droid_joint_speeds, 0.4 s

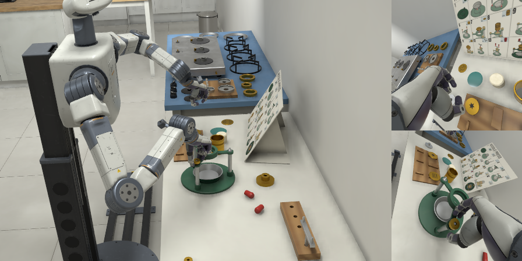R joints 20 35 -41 125 43 -74 0, 409 -73 142, -1 0 -100, 57 82 0, 43, tips 15 17 124, 24 75 126, 7 76 125, -10 40 64, -21 39 59. L joints 49 72 -72 128 32 -90 105, 441 355 172, 0 0 -100, -70 -72 0, 12, tips 17 -28 107, 17 -66 108, 7 -44 74, -10 -40 66, -21 -39 59. Torso joints 739. Base. Camera 390 -1558 1047, 1 89 -47, 100 -4 -4

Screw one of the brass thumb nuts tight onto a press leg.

[0.43, 0.04, -0.20, -0.46, 1.11, -0.10, -1.48, 0.55, 0.000, 0.000, 0.000, 0.000, 0.000, 0.000, 0.000, 0.000, 0.000, 0.000, 0.000, 0.006, 0.000, 0.000, 0.000, 0.00, 0.00, 0.00, 0.00, 0.00, -0.01, 0.00, 0.88, 0.000, 0.000, 0.000, 0.000, 0.000, 0.000, 0.000, 0.000, 0.000, 0.000, 0.000, 0.000, 0.000, 0.000, 0.000, 0.000, 0.000, 0.000, 0.000]
